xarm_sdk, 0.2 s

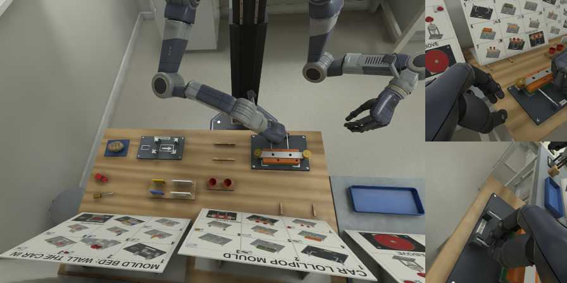R 387 95 859, 0 0 -100, 1 100 0, 0, tips 14 41 124, 24 53 126, 6 53 124, -10 42 58, -22 41 52. L 376 337 972, -1 -59 -80, -97 21 -15, 16, tips 15 -31 124, 23 -62 125, 7 -62 125, -10 -40 66, -21 -39 60. Base. Camera 805 -30 1647, -45 -12 -88, -7 99 -10
right.set_servo_cartesian([386.9, 94.9, 858.5, 179.8, 0.1, 179.4])
right.set_gripper_position(0)
right.move_thumb(13.8, 41.3, 123.8)
right.move_index(23.8, 52.7, 125.7)
right.move_middle(6.5, 53.3, 124.4)
right.move_ring(-9.8, 41.9, 57.7)
right.move_little(-21.7, 40.8, 52.5)
left.set_servo_cartesian([376.4, 337.3, 971.7, -169.7, -35.1, -108.4])
left.set_gripper_position(143)
left.move_thumb(14.8, -31.3, 124.3)
left.move_index(23.4, -62.5, 125.5)
left.move_middle(6.7, -62.4, 125.2)
left.move_ring(-10.0, -40.4, 66.3)
left.move_little(-21.1, -39.3, 59.5)
base.move(0.0, 0.0, 0.0)

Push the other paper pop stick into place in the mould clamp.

right.set_servo_cartesian([385.4, 94.5, 855.9, 180.0, -0.1, 179.5])
right.set_gripper_position(23)
right.move_thumb(14.9, 37.7, 123.8)
right.move_index(23.8, 55.8, 125.7)
right.move_middle(6.5, 56.8, 124.4)
right.move_ring(-9.9, 42.1, 57.5)
right.move_little(-21.3, 40.8, 52.4)
left.set_servo_cartesian([376.4, 337.1, 971.8, -169.7, -35.1, -108.4])
left.set_gripper_position(144)
left.move_thumb(14.8, -31.2, 124.3)
left.move_ring(-10.1, -40.4, 66.4)
left.move_little(-21.6, -39.0, 59.6)
base.move(0.1, 0.0, 0.0)
